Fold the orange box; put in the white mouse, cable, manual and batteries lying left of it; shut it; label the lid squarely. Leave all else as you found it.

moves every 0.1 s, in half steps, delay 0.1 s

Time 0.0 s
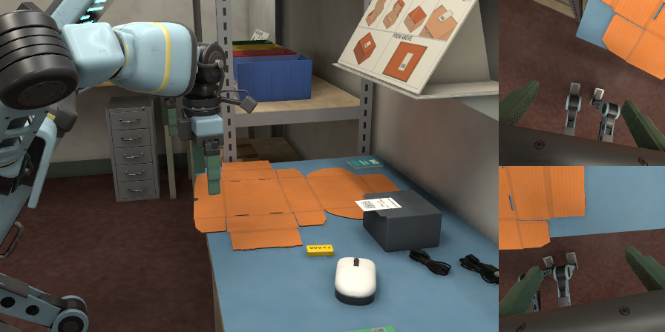C519 R477583467500600499529499404110e429517407 L443586579500600501529501404110e399544640

hold
B500498500
B500494500
B500488499
B500482498
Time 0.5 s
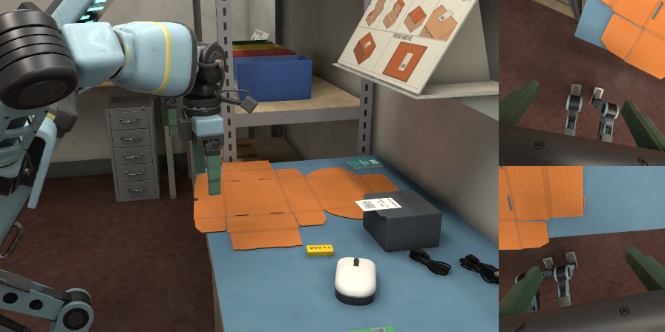C519 R478582465500600499529499404110e430517404 L444586576500600500529500404110e400544637

B501477498
B501473498
B501469498
B500467498
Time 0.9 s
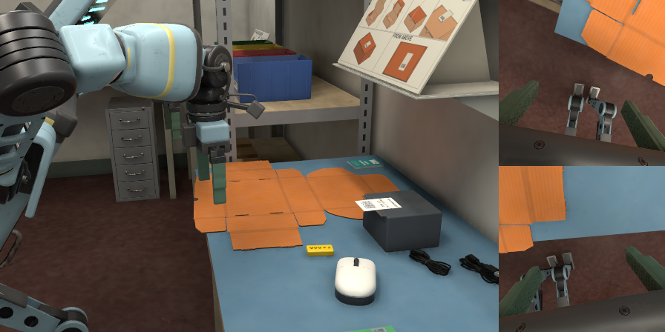C519 R481582454500600499528499404110e433517393 L448586565500600501528500404110e404544626

B500465497
B500465497
B501465497
B501466498
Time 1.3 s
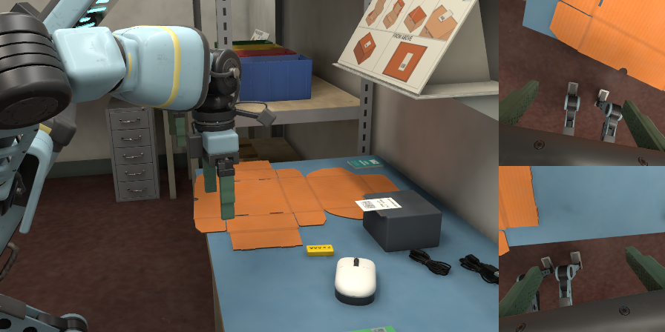C519 R485583438500600499528499404110e436517378 L453586549500600501527501404110e410544611

B501468498
B500472498
B500477498
B500482498
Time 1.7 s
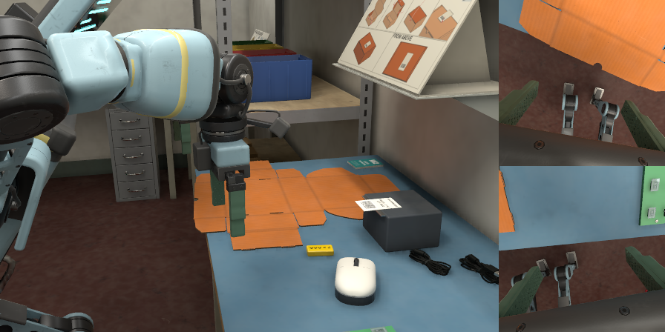C519 R488583425500600499527499404110e439517365 L457586537500600501527501404110e414544599

B500487499
B500493500
hold
hold
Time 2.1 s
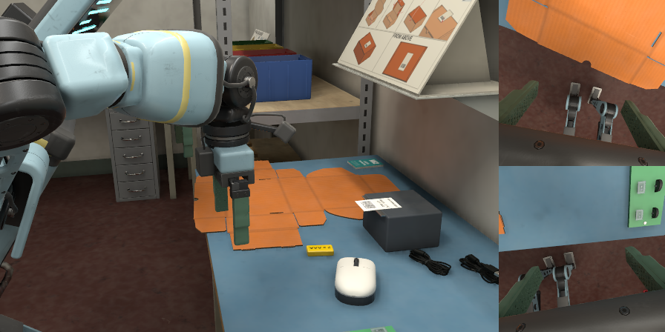C519 R489583421500600499527499404110e440517362 L458586533500600501527501404110e416544595

L502502519500474500500
L505502534500448500500
L509500541500440500500
L509502541500440500500
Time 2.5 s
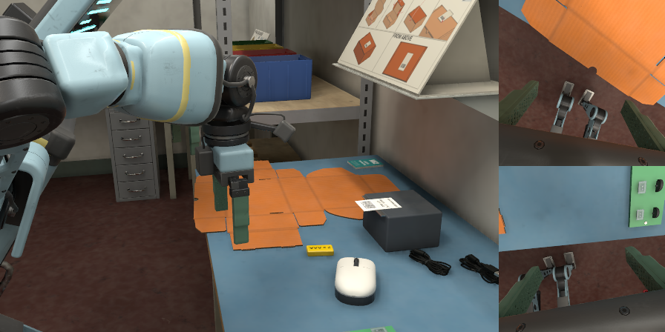C519 R489583421500600499527499404110e440517362 L459586539500600501554500416110e412544598

L509502541500440500500e477494515
L507502542500438500500
L506502541500440500500
L506502541500440500500
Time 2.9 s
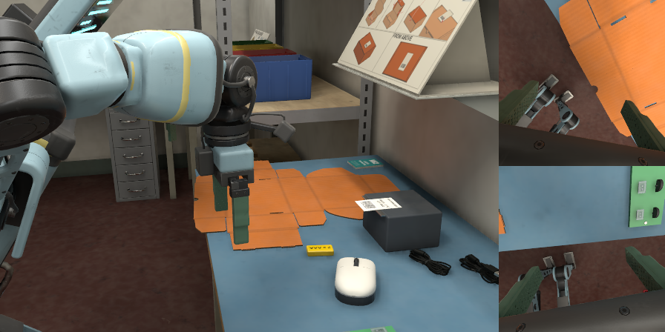C519 R489582421500600499527499404110e440517362 L461587548500600500586500449110e407544602

L508502540500440500500
L509500541500438500500
L509500541500440500500e478494511
L506502538500444500500
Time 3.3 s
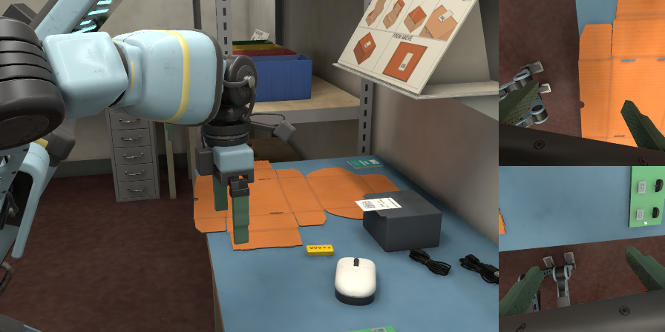C519 R489582421500600499527499404110e440517362 L462587557500600500600500493110e403544604

L504502522500466500500
L502502509500488500500
L501500502
hold
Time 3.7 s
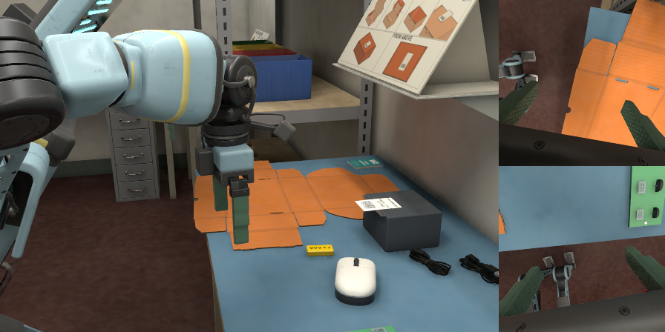C519 R489583421500600499527499404110e440517362 L463587560500600500600500509110e402544605

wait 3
R500500497
R502500496502500499500
R502498493502500496500
R502498489502498496500
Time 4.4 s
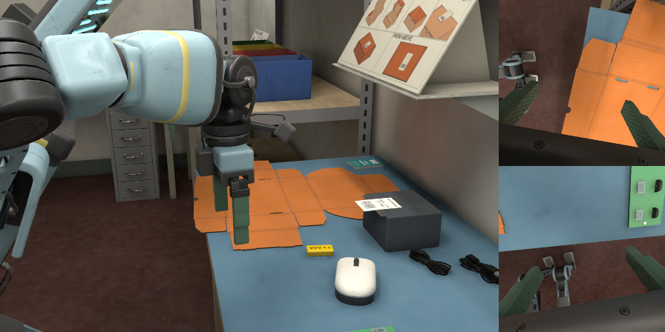C519 R490582421501600500527500404110e439518361 L463587560500600500600500508110e402544605

R503498485502498496500e488502487
R505496484504498495500e483502485
R505496481505498494500e481508479
R506498478506498491500e481514475
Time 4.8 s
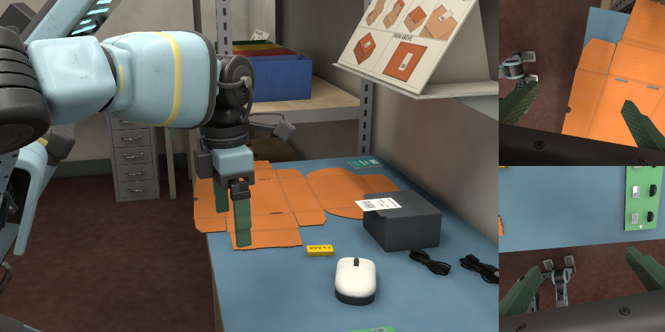C519 R490582417505600502528501404110e436519357 L463587560500600500600500508110e402544605

R506498478506496491500e478514474
R506498478507494490500e477518473
R506498478507496490500e475522471
R505500476509494488500e474526469
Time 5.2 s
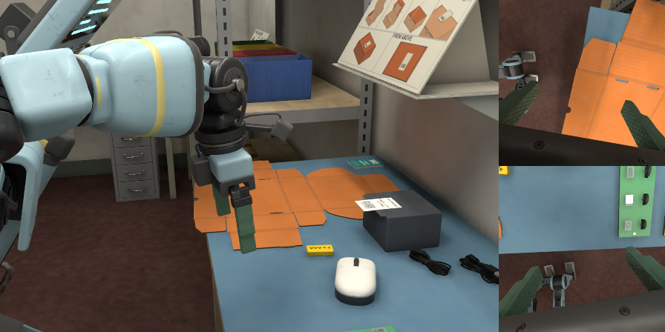C519 R492581412512599507531503405110e431523351 L463587560500600500600500508110e402544605

R504502479507492487500e476530468
R505502481509492486500e476536468
R505504484509490486500e476540468
R506504488511488484500e476544468
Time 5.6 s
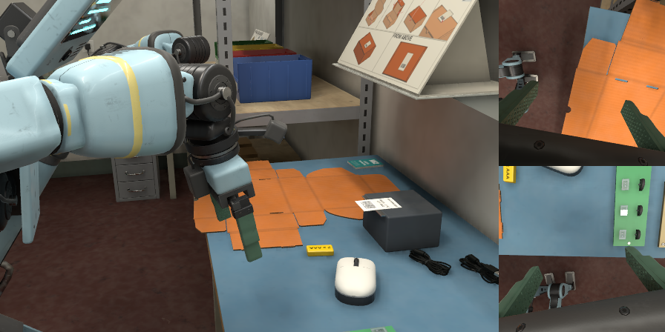C519 R493582408521597515537506407110e426531344 L463587560500600500600500508110e402544605

R506504495511486484500e484548472
R506506501509484483500e485552474
R506508508511482482500e489558476
R508506517511480479500e493562478
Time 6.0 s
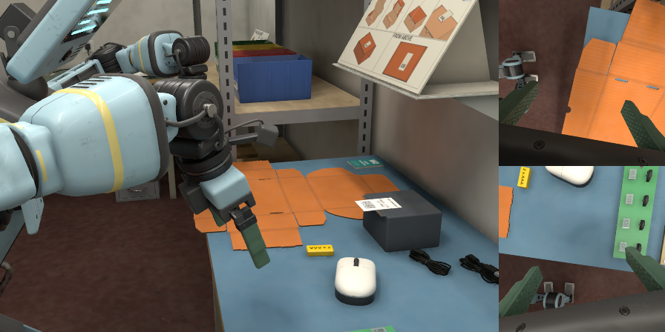C519 R494583407531592525548508413110e422543338 L463587560500600500600500508110e402544605

R509504526512478476500e499566483
R509500536513476475500e504564489
R512494546514472472500e510564493
R518484557513470465500e519566498
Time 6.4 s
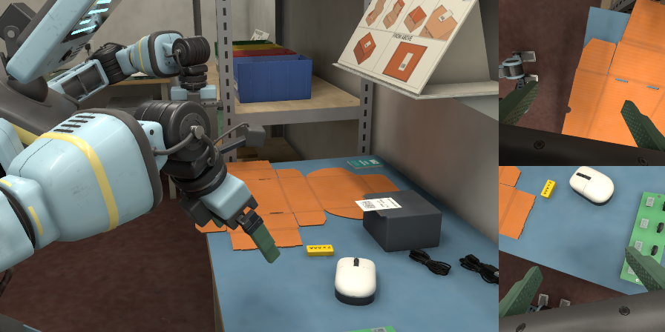C519 R496583413540582540564506423110e423557335 L463587560500600500600500508110e402544605

R524474567514468456500e528570504
R529460578516464448500e538568514
R535440586514464436500e542560518
R542416594516464422500e552556528
